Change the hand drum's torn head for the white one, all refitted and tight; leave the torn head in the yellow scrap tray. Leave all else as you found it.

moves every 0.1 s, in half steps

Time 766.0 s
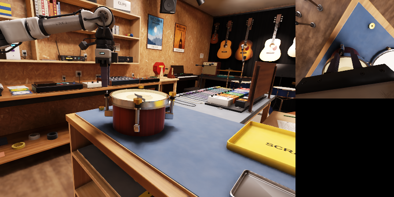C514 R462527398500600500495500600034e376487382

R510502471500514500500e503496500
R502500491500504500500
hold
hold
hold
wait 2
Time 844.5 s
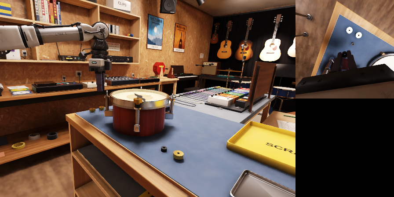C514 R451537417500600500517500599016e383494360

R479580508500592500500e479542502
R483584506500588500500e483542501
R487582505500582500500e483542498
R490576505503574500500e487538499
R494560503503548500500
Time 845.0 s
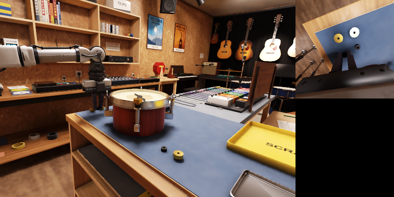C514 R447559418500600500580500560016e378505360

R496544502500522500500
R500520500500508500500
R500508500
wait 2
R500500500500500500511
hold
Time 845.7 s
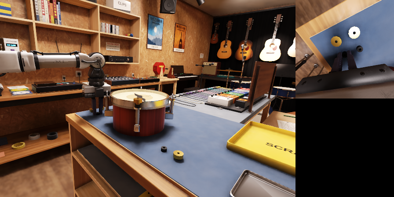C514 R447563418500600500583500555016e378508360

hold
hold
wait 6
R499500501
hold
hold
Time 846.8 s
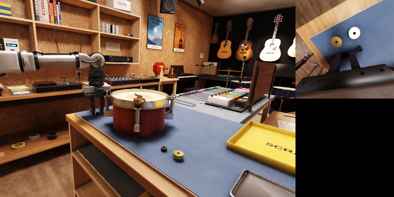C514 R447563418500600500583500555027e378508360

hold
R500488500
R501474499
R503458497500508500500
R507446493500520500505
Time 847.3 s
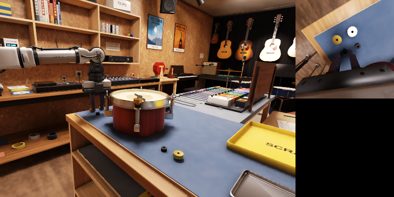C514 R447556418500600500586500552027e378506360

R512426487500534500500e506456500
R516408479500546500509e508446500
R521402474500554500500e514450499
R528406466500558500500e520452499
R540422453500560500500
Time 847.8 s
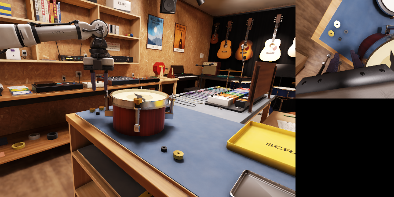C514 R453532411500600500600500507036e381493360

R554440438500562500503e525466499
R563466428499562501500e525462496
R567486423499558501500e525472496
R570498420500554500500e534490501
R570502420500552500500e534502501
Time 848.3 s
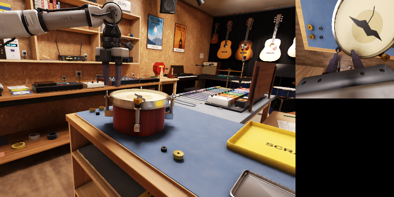C514 R469525393500600500591500458039e388486359

R570502420500552500500e540502501
R569502419499552499503e545502501
R570502420499552499500e550504499
R567502423500550500500e554504498
R557502435500542500500e549502496
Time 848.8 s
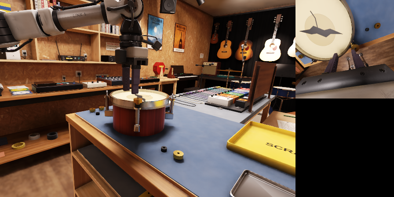C514 R490526370500600501557501418042e401486359

R542502451500532500500e537500496
R523500475500518500500
hold
R500500500
hold
R500500500
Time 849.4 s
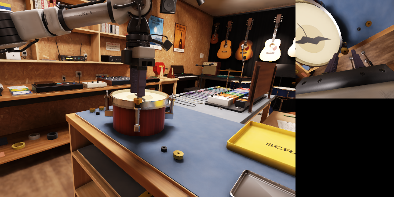C514 R494526365500600501547501412042e406486358

hold
hold
R501512501
R501524501499498499500
R503530500
R500524500500500500460
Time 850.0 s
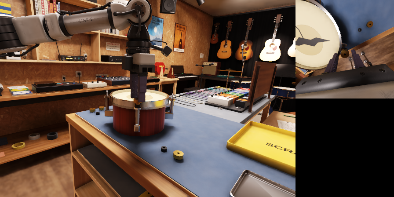C514 R495531365500600500548500412042e406489359

R500514500500500500460
R500506500500500500460
hold
R500500500500500500469
hold
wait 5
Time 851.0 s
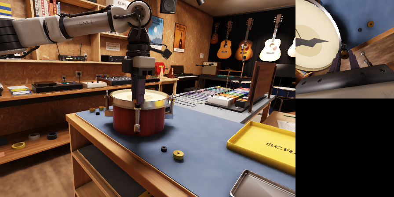C514 R495532365500600500548500412025e406490359

R499498501500452500500e499490499
R499498501499402501500
R499498501499384501500e497484497
R499498501500382500500
R499498501501382501500e497484497
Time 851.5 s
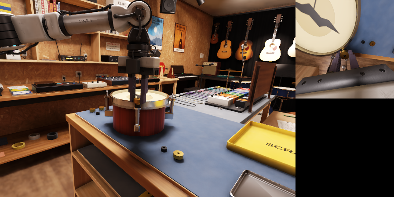C514 R495532365500600500596499471024e405487359

R499498501500382500500e497482497
R499498501500384500500
R497500503499384501500e498480496
R496500502499382501500
R496500502499382501500e497480494
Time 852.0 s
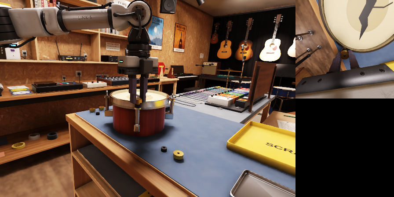C514 R495532365501600500577499563024e405483358

R496500502499382501500
R496500502499382501500e500478494
R497500500499382501500
R497500500499382501500e501476493
R497500500499382501500
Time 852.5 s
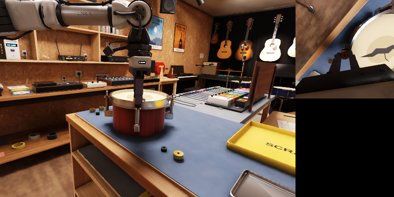C514 R495532365501600501469499595024e405477356

R497500500497382500500
R497500500497382500500e500500500
R497500500497384500500
R497500500497384500500
R497500500497382500500e499502501
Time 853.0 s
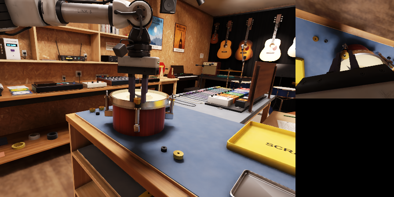C514 R495532365500600501401500516024e405475356

R497500500499382501500
R499500499499382501500
R499498499499384501500e499506501
R499498499499392501511
R499498499499432501500
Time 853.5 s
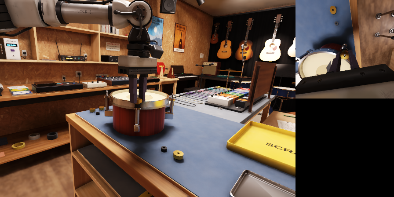C514 R495532365500600500439500421024e405476356

hold
R500500500500496500500
hold
R500500500
hold
hold
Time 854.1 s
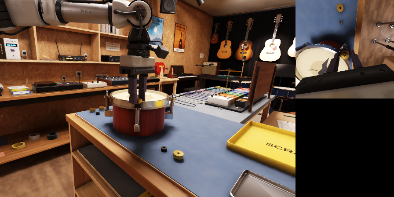C514 R495532365500600500448500415035e405475356

R500500500500548500500
R500500500500598500500e500520506
R500500500500616500500
R500500500500616500500e500520506
R500500500500616500500
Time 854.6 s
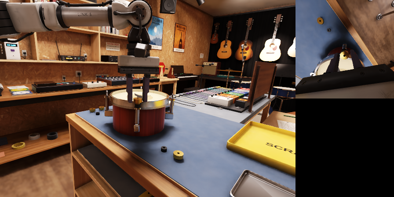C514 R495532365500600500403500477035e405480357

R500500500500616500500e502516504
R500500500500616500500
R500500500500616500500e502516504
R500502500500616500500
R500500500501616499500e500512503
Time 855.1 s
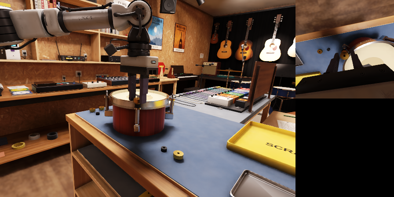C514 R494532365500600500435500576035e405485358

R500500500501616499500
R500498500501616499500e503512503
R500500500500616500500
R500500500501616501500e504510501
R500500500503616500500
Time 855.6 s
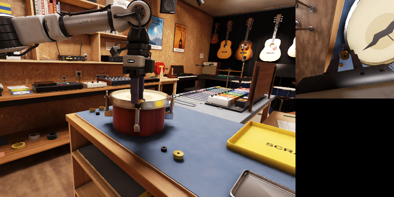C514 R494532365500600500537500593035e406489359

R501500499501616499500e501508501
R500502500500616500500
R500500500500616500500e501510501
R500500500500616500500
R500500500501616499500e501508501
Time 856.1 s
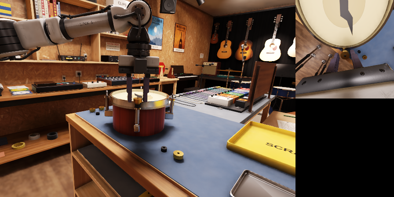C514 R494532365500600500599500511035e406492359

R500500500501616499500
R500500500500616500500e497482497
R500500500500616500500e497478497
R500498500501608499465
R500500500500568500500e500502500
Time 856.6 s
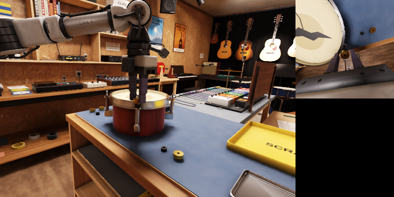C514 R494531365500600500557500418035e406491359

R500502500500526500500
hold
hold
hold
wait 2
R500500500500450500500
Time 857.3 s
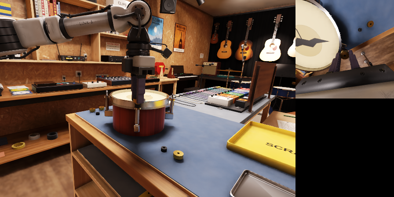C514 R495532365500600500547500412026e406491359

R500500500499400501500e499490499
R500500500499382501500
R499500501500380500500e499488499
R499500501500380500500e497484497
R499500501499380501500
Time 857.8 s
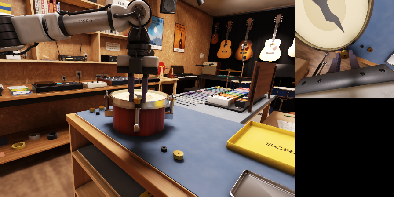C514 R495532365501600500600499496026e405488359

R499500501499380501500e500486497
R499500501499380501500
R499500501499380501500e498478496
R499500501499380501500
R497500500499380501500e500478494
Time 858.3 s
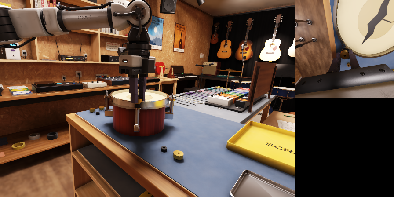C514 R495532365501600500547499588026e405483358

R497500500499380501500
R497500500499380501500e500480494
R497500500499380501500
R497500500497380500500e501476493
R497500500497380500500
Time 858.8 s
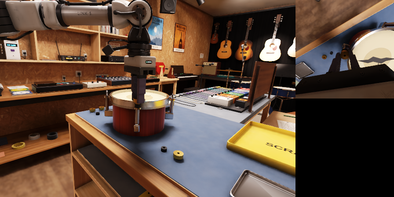C514 R495531365500600501441499581026e405478356

R497500500497380500500e500476492
R497500500497380500500e500498500
R497500500497380500500
R499500499497380500500
R499500499499380501500e499504501
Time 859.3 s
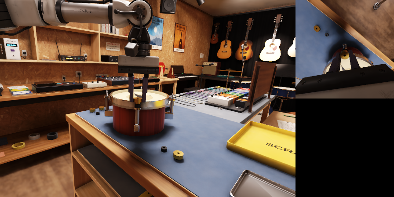C514 R495531365500600500402500481026e405475356

R499500499499388501510
R499500499500430500500
R499500499500474500500
hold
hold
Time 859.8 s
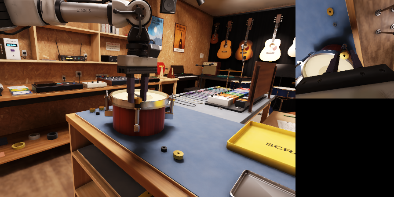C514 R494531365500600500426500433036e404475356

hold
R500500500500548500500
R500500500500596500500e503520506
R501500501500614500500
R500500500500614500500e503520506
